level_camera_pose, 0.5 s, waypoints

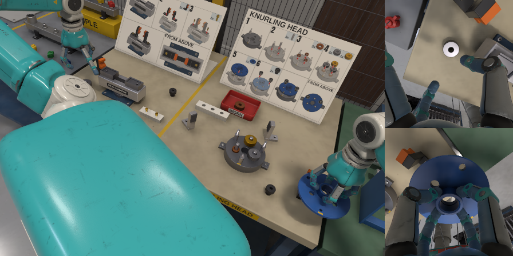R 401 546 358, 0 100 -1, -40 -1 -92, 33, tips 0 -23 122, 24 0 123, 0 24 123, -23 0 122. L -314 576 820, 0 100 0, 68 0 73, 50, tips 0 31 123, 98 0 106, 0 -32 124, -98 0 106. Base. Camera 681, 9 72 69, 99 -13 0
R600637339500600499460499408033t500500500i500500500m500500500r500500500 L421644455500600500568500573050t500500500i500500500m500500500r500500500 B500500500

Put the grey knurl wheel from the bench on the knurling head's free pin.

R600636339500600499460499408018t500522489i467502479m500466479r533502479 L423658457500600500568500573050i499500500m500501500
